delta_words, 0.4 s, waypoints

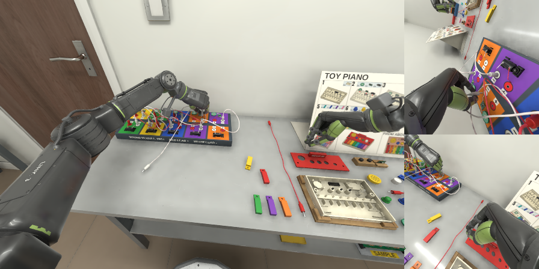R 333 331 335, -36 93 -5, -13 0 99, 0, tips 13 39 123, 19 49 125, 6 43 68, -10 41 61, -21 40 55. L 0 387 582, 15 83 53, -97 3 22, 0, tips 15 -36 124, 16 -58 125, 7 -45 64, -10 -43 57, -22 -41 52. Base. Head 6 42. Camera 465, 0 67 74, 100 0 0

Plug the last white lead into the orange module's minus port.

R right 0 open 1t501504500i500502500m500500500r500500500l500500500 L right 1 near 1t501494498i501506498m500500500r500501499l500500500 B500500500
